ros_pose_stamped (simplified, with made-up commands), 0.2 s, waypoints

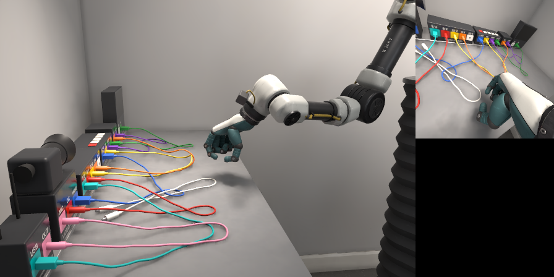R 539 -387 837, 23 7 -97, 31 -95 0, 12, tips 17 28 107, 17 66 108, 6 44 74, -10 40 66, -22 39 60. Base. Camera 1056 277 1132, -56 -78 -26, -81 58 0
pose: {position: {x: 0.5389, y: -0.3875, z: 0.8367}, orientation: {x: -0.980, y: -0.154, z: -0.121, w: 0.019}}
gripper: {position: 0.0115}
thumb: {thumb_x: 0.0172, thumb_y: 0.0282, thumb_z: 0.1066}
index: {index_x: 0.0174, index_y: 0.0659, index_z: 0.1075}
middle: {middle_x: 0.0060, middle_y: 0.0435, middle_z: 0.0738}
ring: {ring_x: -0.0099, ring_y: 0.0402, ring_z: 0.0661}
little: {little_x: -0.0216, little_y: 0.0388, little_z: 0.0597}
base: {forward: 0.0000, left: 0.0000, turn_left: 0.000}

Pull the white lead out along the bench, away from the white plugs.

pose: {position: {x: 0.5393, y: -0.3868, z: 0.8341}, orientation: {x: -0.980, y: -0.154, z: -0.121, w: 0.019}}
thumb: {thumb_x: 0.0166, thumb_y: 0.0279, thumb_z: 0.1058}
index: {index_x: 0.0169, index_y: 0.0660, index_z: 0.1075}
middle: {middle_x: 0.0060, middle_y: 0.0437, middle_z: 0.0741}
little: {little_x: -0.0214, little_y: 0.0387, little_z: 0.0597}
base: {forward: 0.0001, left: -0.0001, turn_left: 0.000}
